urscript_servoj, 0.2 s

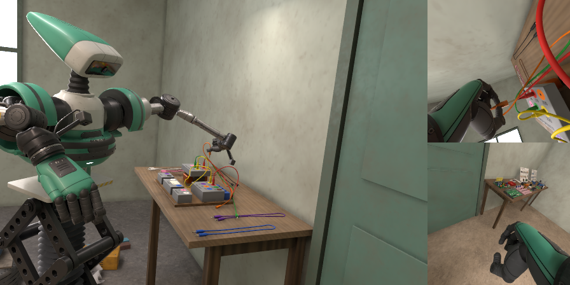R joints 57 104 -50 126 84 -51 51, 427 -354 269, 7 28 -96, 97 -25 -1, 10, tips 17 29 106, 18 65 108, 7 44 74, -10 40 66, -21 39 59. L joints 25 98 -52 73 41 -99 47, 136 792 209, -91 11 -39, -11 -99 -4, 0, tips 18 -37 106, 18 -57 108, 6 -45 63, -10 -43 56, -22 -42 51. Torso joints 308. Base. Camera 885 -832 545, -40 90 -16, 90 42 9
servoj([0.9937, 1.8167, -0.8685, 2.2045, 1.4704, -0.8943, 0.8931]) # right
rq_move(228) # right
set_thumb([0.017, 0.029, 0.106]) # right
set_index([0.018, 0.065, 0.108]) # right
set_middle([0.007, 0.044, 0.074]) # right
set_ring([-0.010, 0.040, 0.066]) # right
set_little([-0.021, 0.039, 0.059]) # right
servoj([0.4395, 1.7064, -0.9033, 1.2823, 0.7084, -1.7194, 0.8209]) # left
rq_move(255) # left
set_thumb([0.018, -0.037, 0.106]) # left
set_index([0.018, -0.057, 0.108]) # left
set_middle([0.006, -0.045, 0.063]) # left
set_ring([-0.010, -0.043, 0.056]) # left
set_little([-0.022, -0.042, 0.051]) # left
set_torso([0.308])
set_base([0.000, 0.000, 0.0000])

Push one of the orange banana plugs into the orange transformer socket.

servoj([0.9936, 1.8175, -0.8694, 2.2049, 1.4693, -0.8925, 0.8932]) # right
set_index([0.017, 0.066, 0.108]) # right
set_middle([0.007, 0.044, 0.073]) # right
set_little([-0.022, 0.039, 0.060]) # right
servoj([0.4226, 1.6769, -0.9251, 1.2558, 0.7157, -1.7301, 0.8507]) # left
set_thumb([0.021, -0.061, 0.089]) # left
set_index([0.025, -0.033, 0.089]) # left
set_middle([0.006, -0.044, 0.063]) # left
set_ring([-0.010, -0.044, 0.056]) # left
set_little([-0.021, -0.041, 0.051]) # left
set_base([0.000, 0.000, -0.0001])
